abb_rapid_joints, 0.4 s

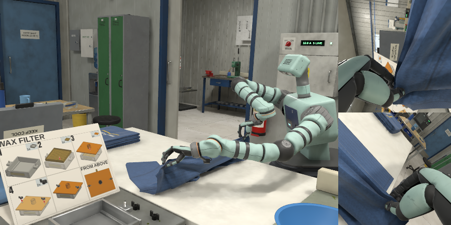R joints 122 20 -89 116 -148 140 -74, 379 12 927, 8 -7 -99, 73 -67 11, 1, tips 12 35 103, 15 49 105, 3 48 104. L joints 61 53 -21 51 82 -29 -48, 781 450 928, 67 29 -69, -71 54 -46, 1, tips 14 -36 103, 13 -51 105, 3 -48 104. Torso joints 175. Base. Camera 774 1710 1386, 0 -98 -19, -100 -1 3
T_ROB_R: MoveAbsJ [121.6,20.0,-89.2,115.6,-147.6,140.2,-73.6], vmax, fine, tool0;
T_ROB_R: g_MoveTo 1.0;
T_ROB_R: Set_thumb [12.0,35.2,102.6];
T_ROB_R: Set_index [14.8,49.2,105.0];
T_ROB_R: Set_middle [3.4,48.4,104.3];
T_ROB_L: MoveAbsJ [61.0,52.8,-21.0,51.3,81.8,-28.6,-48.0], vmax, fine, tool0;
T_ROB_L: g_MoveTo 1.2;
T_ROB_L: Set_thumb [13.9,-35.9,102.6];
T_ROB_L: Set_index [13.3,-51.2,105.1];
T_ROB_L: Set_middle [3.3,-48.3,104.4];
Set_torso [174.6];
Set_base [0.0,0.0,0.0];

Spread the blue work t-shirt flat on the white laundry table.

T_ROB_R: MoveAbsJ [118.2,15.2,-89.2,114.2,-149.6,140.9,-70.6], vmax, fine, tool0;
T_ROB_R: g_MoveTo 0.0;
T_ROB_R: Set_thumb [15.9,57.2,91.5];
T_ROB_R: Set_index [16.5,32.0,97.7];
T_ROB_R: Set_middle [3.9,40.5,100.4];
T_ROB_L: MoveAbsJ [59.0,54.5,-21.0,51.0,86.3,-34.0,-50.2], vmax, fine, tool0;
T_ROB_L: g_MoveTo 0.0;
T_ROB_L: Set_thumb [16.2,-57.4,91.5];
T_ROB_L: Set_index [16.3,-32.1,97.1];
T_ROB_L: Set_middle [3.8,-40.9,100.6];
